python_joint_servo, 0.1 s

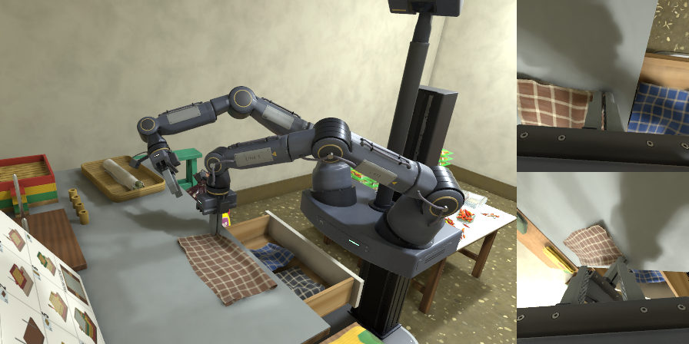R joints 31 56 16 45 14 93 12, 584 -310 894, -4 76 -65, -55 -56 -62, 40. L joints -38 79 10 47 -28 69 -36, 508 -204 794, 4 0 -100, -100 -1 -4, 3. Torso joints 444. Base. Camera 997 605 1390, -57 -72 -39, -80 59 7
right.servo_j([0.534, 0.979, 0.276, 0.780, 0.238, 1.629, 0.206])
right.gripper.move(0.040)
left.servo_j([-0.659, 1.382, 0.170, 0.820, -0.492, 1.200, -0.623])
left.gripper.move(0.003)
torso.move(0.444)
base.move(0.000, 0.000, 0.000)

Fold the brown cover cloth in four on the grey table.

left.servo_j([-0.648, 1.358, 0.178, 0.853, -0.490, 1.172, -0.631])
left.gripper.move(0.000)
